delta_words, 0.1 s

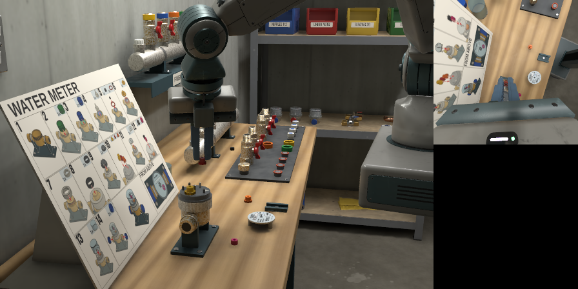R -29 263 884, -2 95 30, 99 -1 11, 9. Camera 401, 0 27 96, 100 1 0

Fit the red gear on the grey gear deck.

R left 9 down 1 near 46 cw 3 close 1
